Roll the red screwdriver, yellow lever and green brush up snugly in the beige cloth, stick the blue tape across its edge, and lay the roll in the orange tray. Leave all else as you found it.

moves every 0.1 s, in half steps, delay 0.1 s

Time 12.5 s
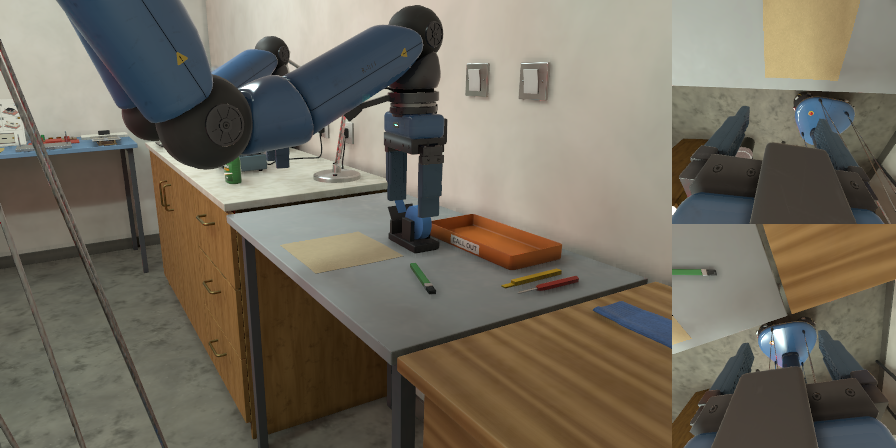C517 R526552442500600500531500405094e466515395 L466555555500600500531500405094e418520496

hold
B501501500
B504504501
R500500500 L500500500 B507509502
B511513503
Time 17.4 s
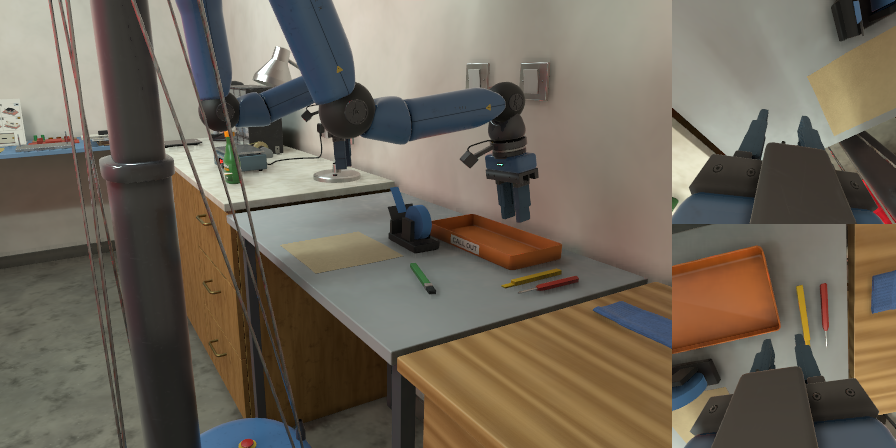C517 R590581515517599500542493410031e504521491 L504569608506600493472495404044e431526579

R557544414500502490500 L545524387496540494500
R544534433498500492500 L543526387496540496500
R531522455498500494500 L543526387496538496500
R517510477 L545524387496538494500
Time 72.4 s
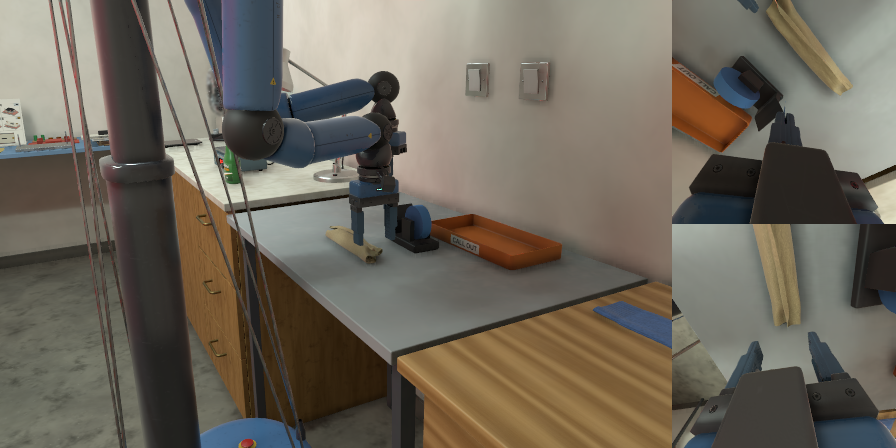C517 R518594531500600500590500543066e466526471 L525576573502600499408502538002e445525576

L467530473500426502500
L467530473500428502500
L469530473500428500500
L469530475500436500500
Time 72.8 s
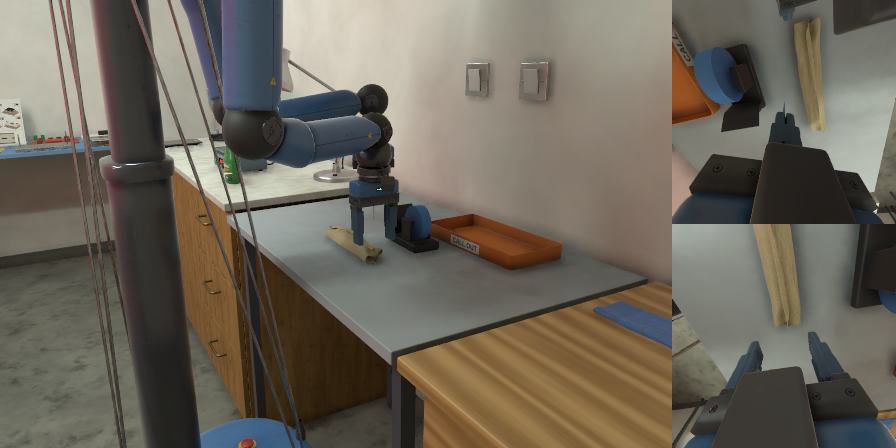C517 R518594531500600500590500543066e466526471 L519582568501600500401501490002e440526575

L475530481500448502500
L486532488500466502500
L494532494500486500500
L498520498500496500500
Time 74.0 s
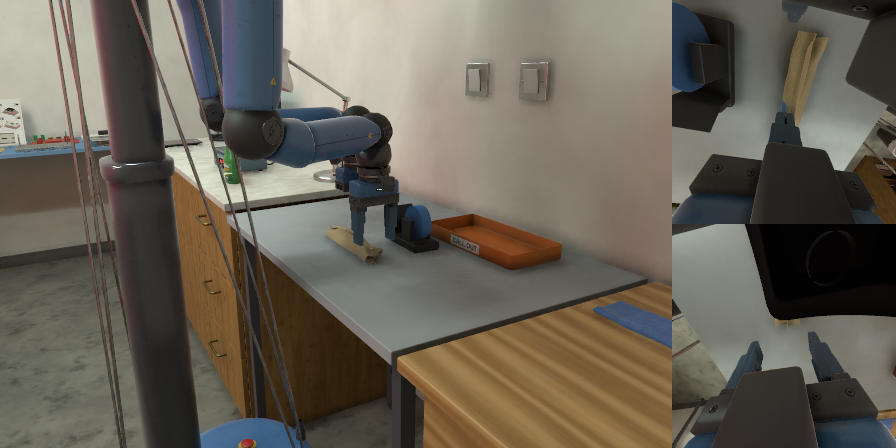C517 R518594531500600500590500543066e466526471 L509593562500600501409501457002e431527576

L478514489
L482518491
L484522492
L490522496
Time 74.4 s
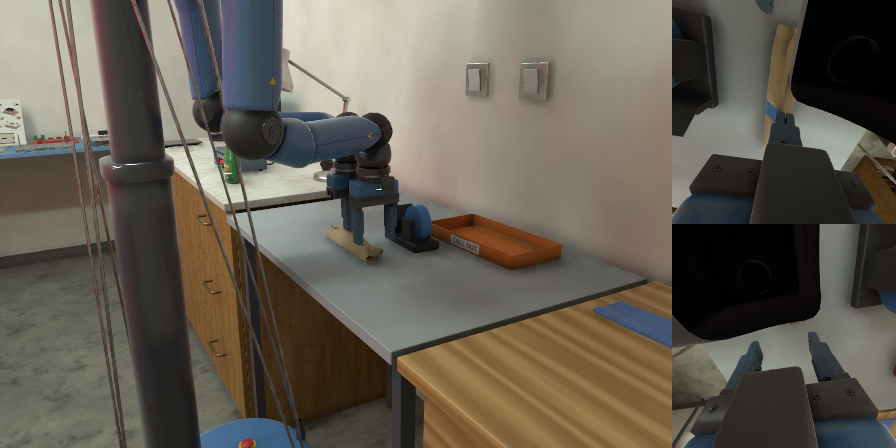C517 R518594531500600500590500543066e466526471 L505596560500600501409501457002e428527576

L494520498498500500540
L492512496498500500540
L488504494500498500540
L486500492500498500540
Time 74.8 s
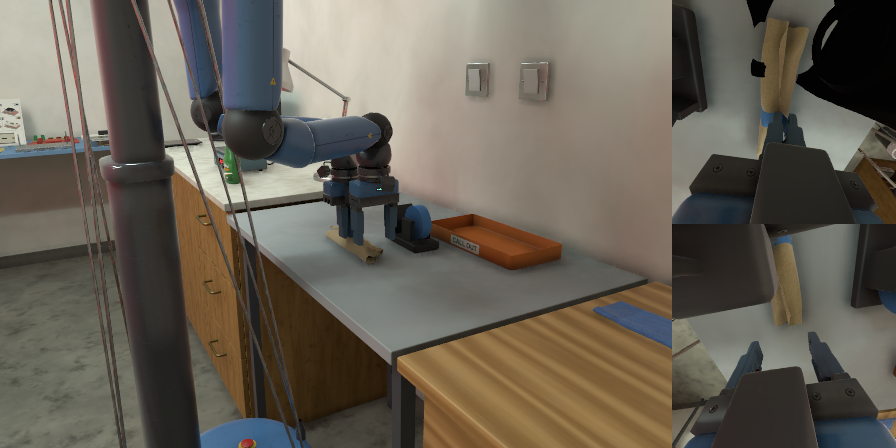C517 R518594531500600500590500543066e466526471 L503600559500600500410500457023e426527577

L484500492500500500500
L486500492
L486498492
L488494494
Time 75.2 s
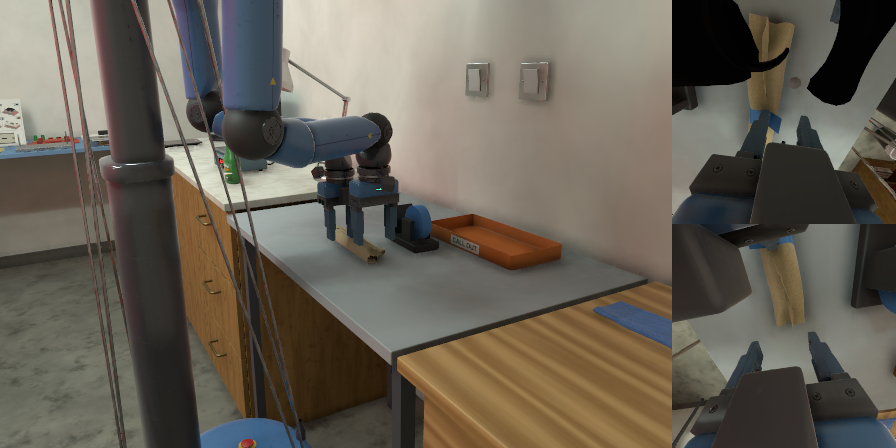C517 R518594531500600500590500543066e466526471 L500599557500600500410500457048e423527577

L490492494
L490494494
L490500494
L492510496
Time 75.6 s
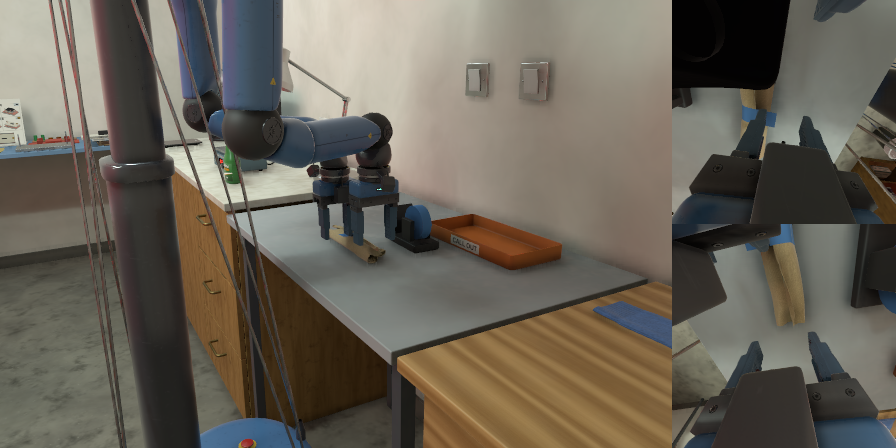C517 R518594531500600500590500543066e466526471 L497598556500600500410500457048e421527578

L496516498
L498512500
hold
L500490500
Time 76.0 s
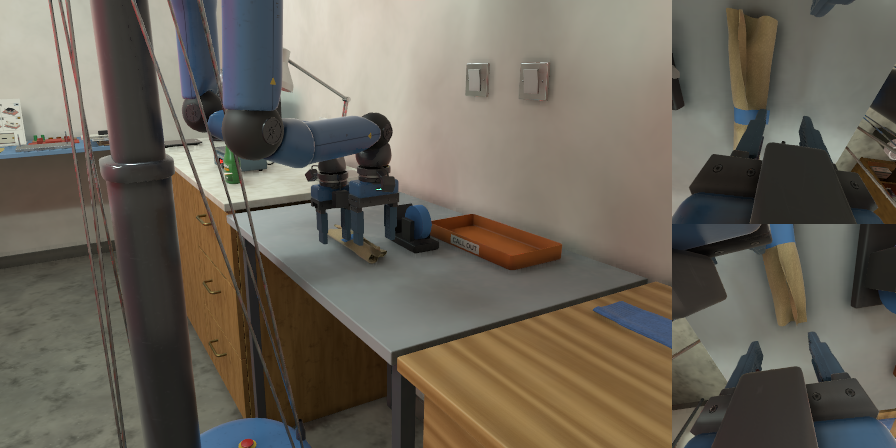C517 R518594531500600500590500543066e466526471 L497601556500600500410500457048e421527578

L500478500
L500472500
L500474500
L498486500
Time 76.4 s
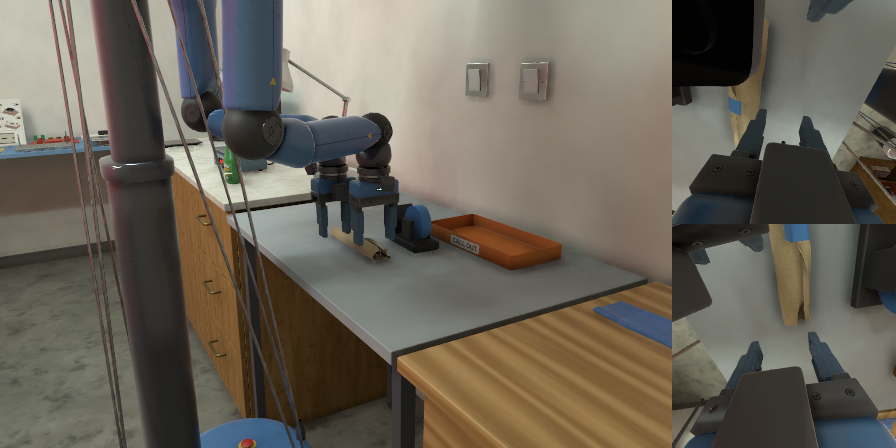C517 R518594531500600500590500543066e466526471 L497596556500600500410500457048e421526578

L500496500
hold
hold
L516490508500500500460
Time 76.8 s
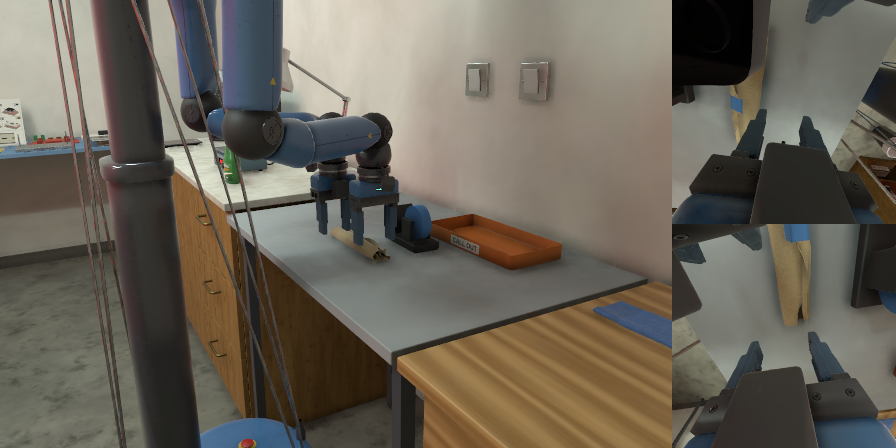C517 R518594531500600500590500543066e466526471 L497595556500600500410500457048e421526578

L532482515500500500460
L545482521500500500460
L553488524
L555494526
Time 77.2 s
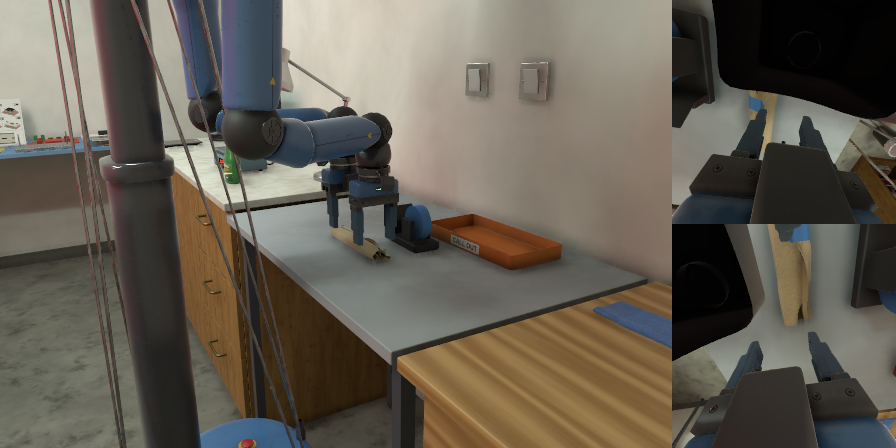C517 R518594531500600500590500543066e466526471 L504592559500600500410500457044e425527577

L551500524500500500463
L537512519
L520524511
L504528502502500498500
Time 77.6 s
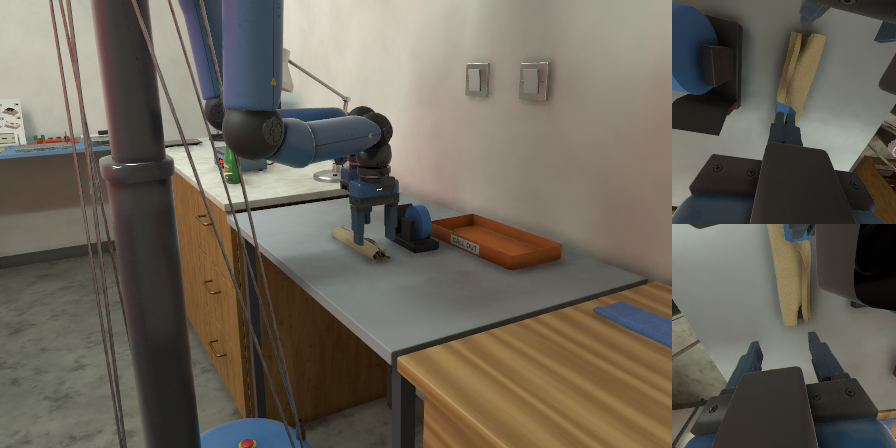C517 R518594531500600500590500543066e466526471 L515594564500600500410500457000e436526575

L492524496
L482516491
L476508489
L476506489
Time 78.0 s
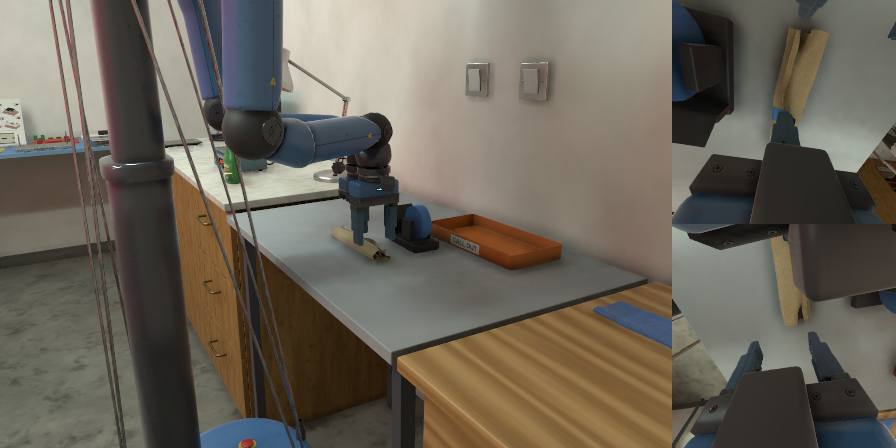C517 R518594531500600500590500543066e466526471 L511598563501600501410501457000e433526575

L480506491
L488512494
L496516498
L498510498
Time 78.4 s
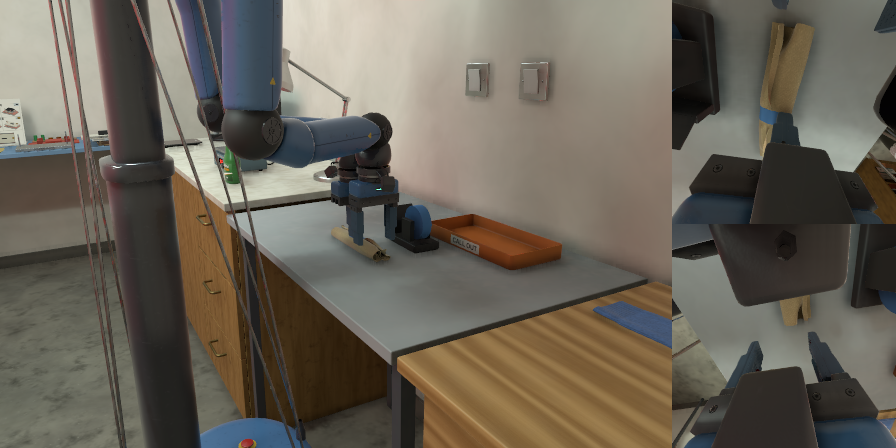C517 R518594531500600500590500543066e466526471 L508601561501600501410501457000e431526576

L500500500
L500488500
L500476500
L500470500
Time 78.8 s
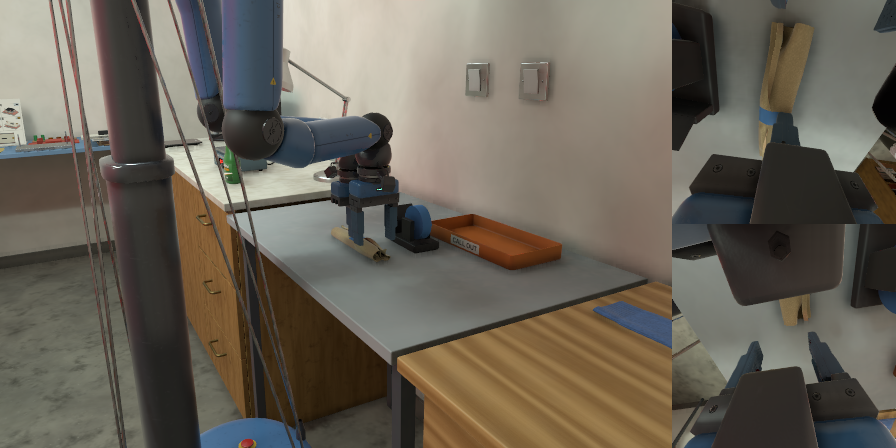C517 R518594531500600500590500543066e466526471 L508599561501600500410501457000e430527576

R500498502 L498472504500500500540
R506490516 L491478522500500500540
R511482530 L481484547500500500540
R511478534 L470480577500500502540
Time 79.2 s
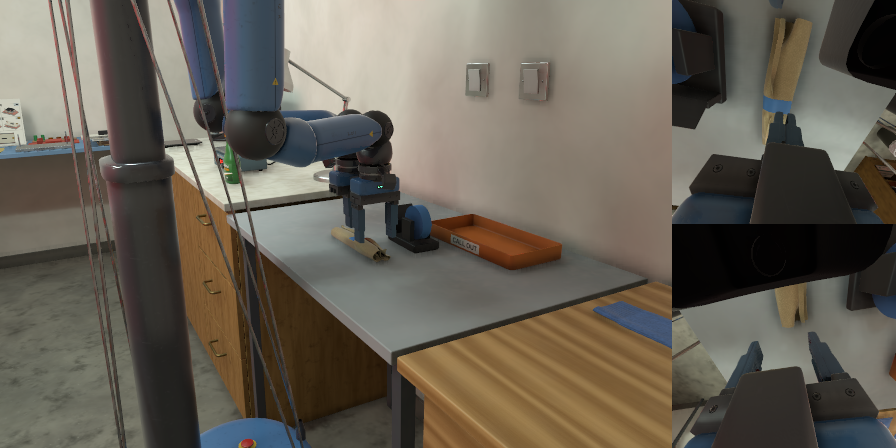C517 R519592534500600500590500543066e467526472 L507594565501600500410501457012e429527576

R511478532 L463476595500500500540
R507486520 L468478581500500500533
L478484557
L487492528
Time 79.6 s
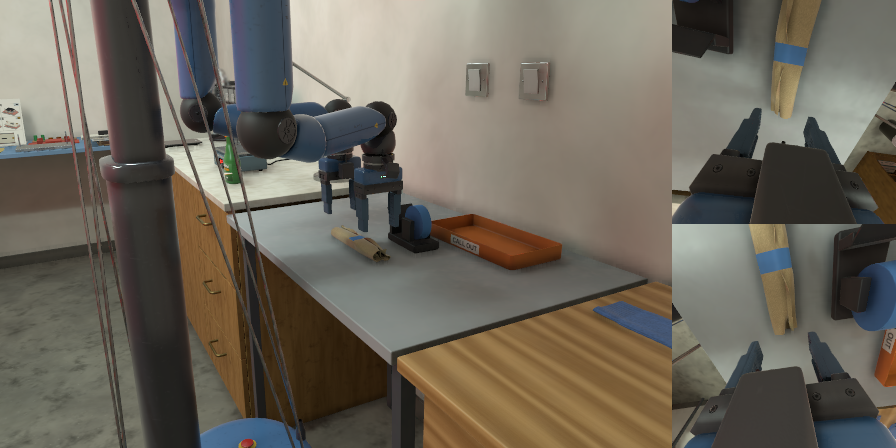C517 R521589539500600500590500543066e471527477 L500589584500600500410500457066e420526576

L496498510
R500500500
hold
hold
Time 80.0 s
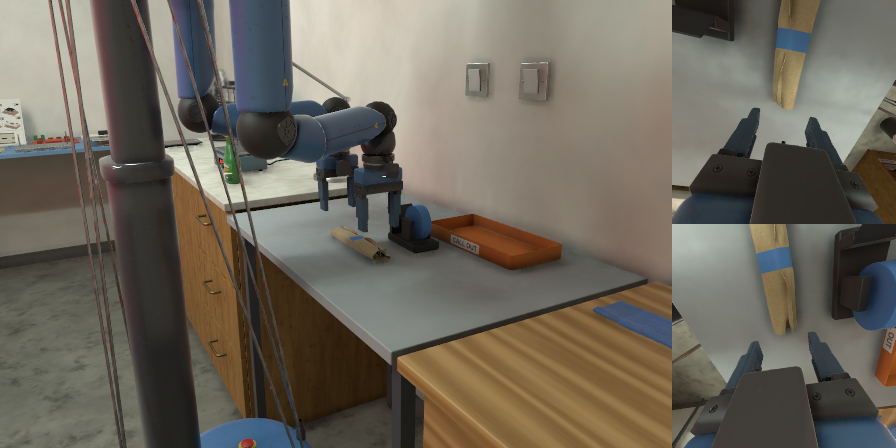C517 R521589539500600500590500543066e471527477 L499589585500600500410500457066e420526576

hold
R500504500 L500504500
R500516498e500518500 L500516498e500518500
R500532498e500536500 L500532498e498536500
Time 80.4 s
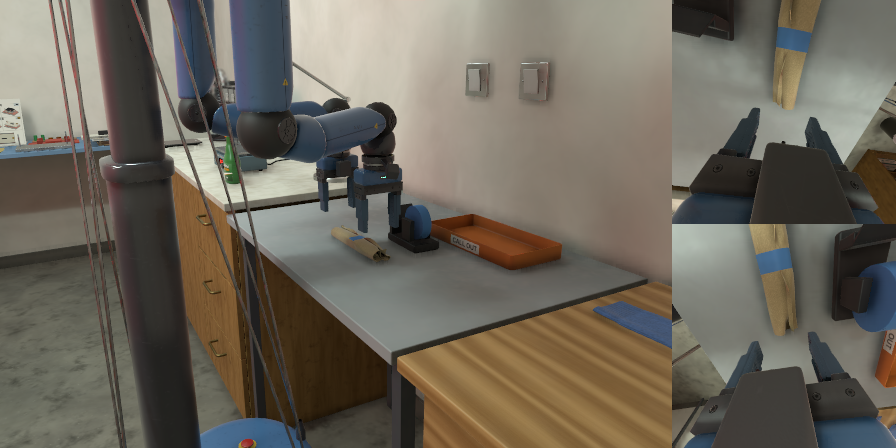C517 R521591539500600500590500543066e471528477 L499591585500600500410500457066e420528576

R500544500e500544500 L500544500e498544500
R500546502e500542500 L500546502e500542500
R500544500e500540500 L500542500e500540500
R500532500e500540500 L500532500e500540500
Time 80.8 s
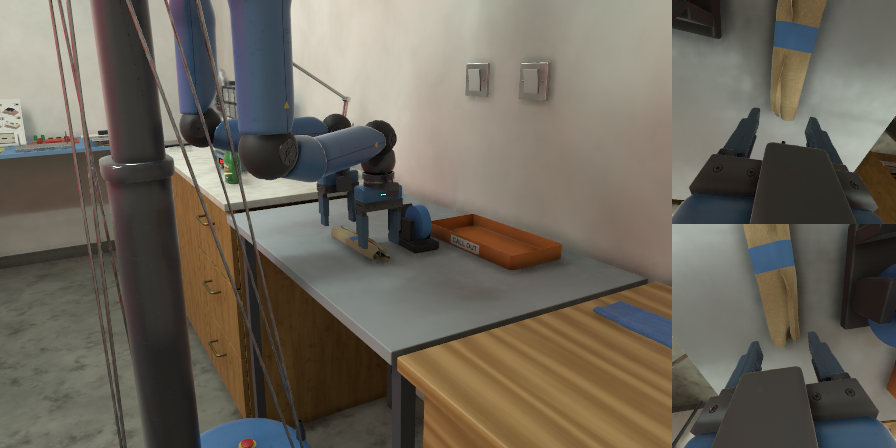C517 R521601539500600500590500543066e471537477 L499601585500600500410500457066e420537576

R500514500e500524500 L500516500e500524500
R500502500 L500502500
hold
hold
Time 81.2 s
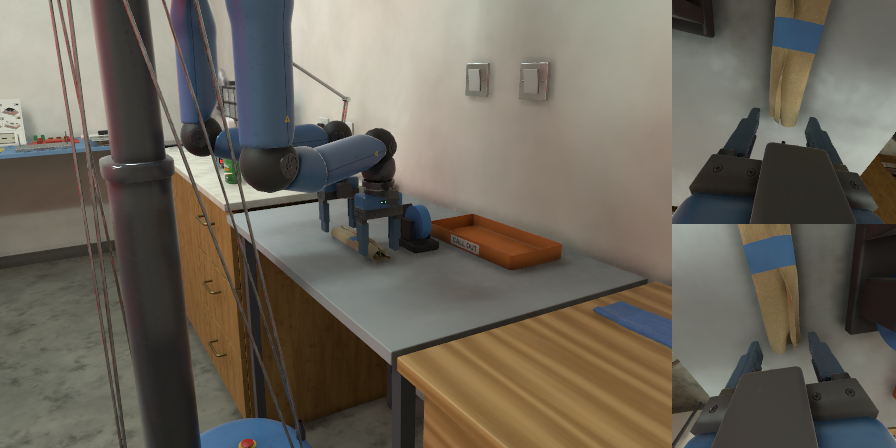C517 R521603539500600500590500543066e471540477 L499603585500600500410500457066e420540576

hold
R500508500 L500508500
R500516500 L502516500
R502520500 L502520500
R502518500 L502518500
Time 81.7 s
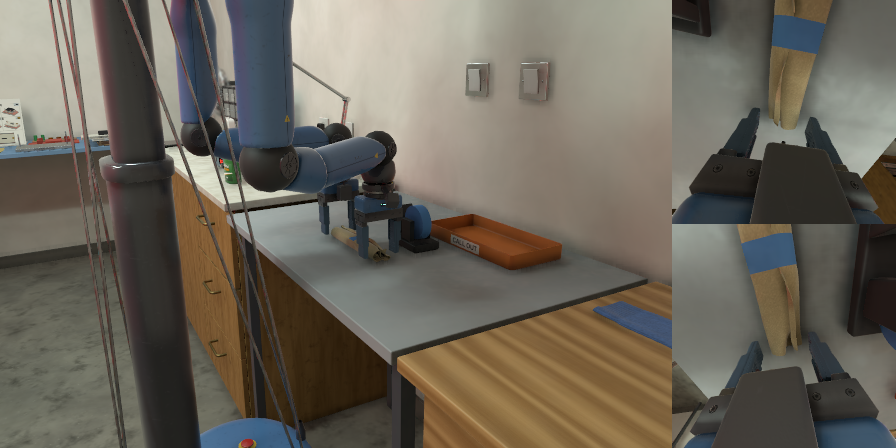C517 R521605539500600500590500543066e471540477 L499605585500600500410500457066e420540576

R500510500 L502510500
hold
L498500498
R500500500500500500460 L498500498500500500460
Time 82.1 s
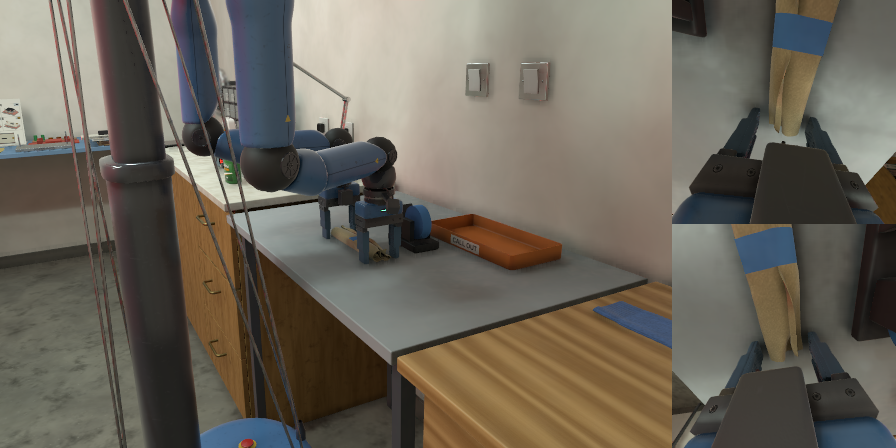C517 R521607539500600500590500543066e471540477 L500607585500600500410500457066e421540576

R500500500500500500460 L498500500500500500460
R500500500500500500460 L500500500500500500460
hold
R500500500500500500460
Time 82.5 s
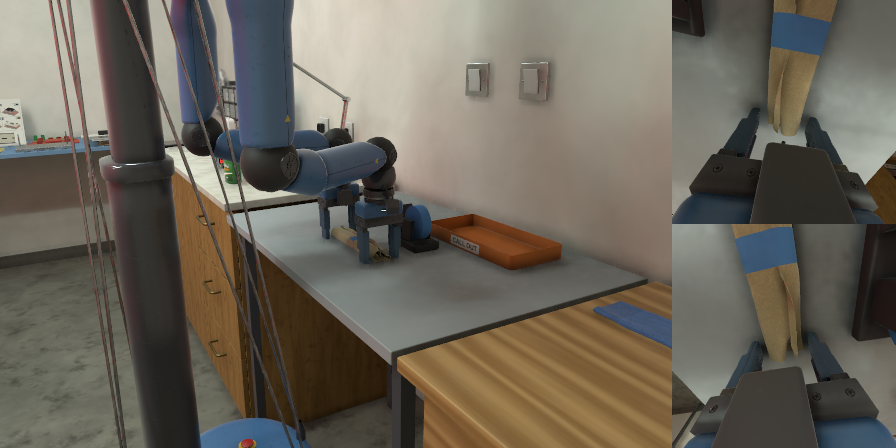C517 R521607539500600500590500543058e471540477 L499607585500600500410500457066e420540576

R500500500500500500460 L500500500500500500460
R500498500500500500490 L500500500500500500490
R500498500500500500490 L500500500500500500490
R500500500500500500490 L500498500500500500490
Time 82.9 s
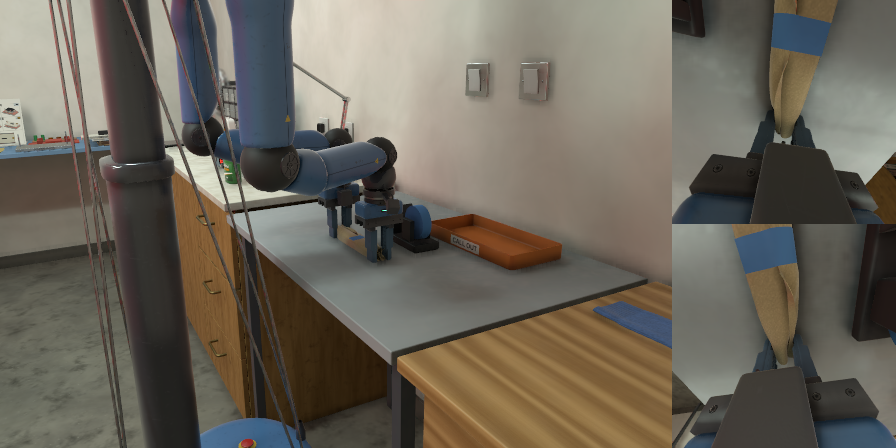C517 R521607539500600500590500543019e471540477 L500607585500600500410500457018e420540576

R500500500500500500494 L500498500500500500490
R500500500500500500490 L500500500500500500490
R500500500500500500495 L498500500500500500490
L498500500500500500495
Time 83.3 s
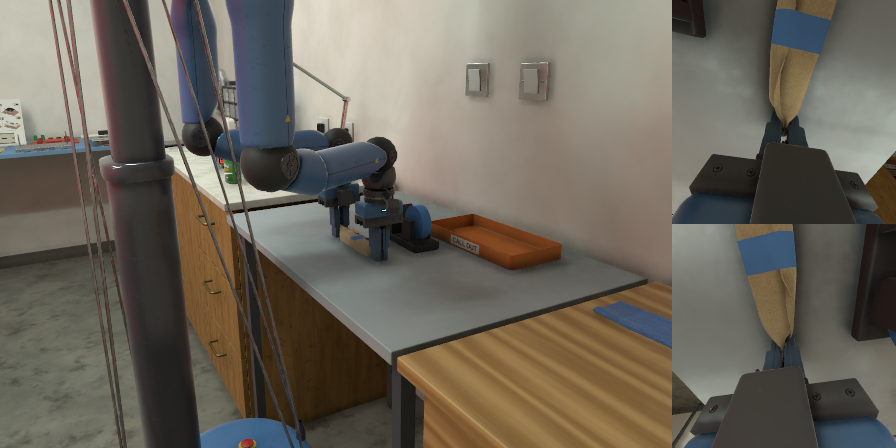C517 R521607539500600500590500543007e471540477 L500607585500600500410500457010e420540576

L500500502500500500495
R500500498500500500495 L500500502500500500493
L500500500
L500500500500500500495
